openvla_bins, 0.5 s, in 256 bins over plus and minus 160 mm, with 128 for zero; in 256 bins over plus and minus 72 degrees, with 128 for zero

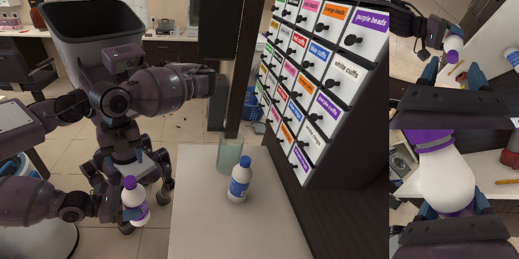R -177 226 618, 97 2 25, 19 61 -77, 67. L -186 81 532, 1 85 52, 91 -22 35, 62. Camera 663, 3 -79 -61

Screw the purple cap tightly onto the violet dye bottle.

193 113 106 128 128 128 146 118 91 146 111 118 118 167
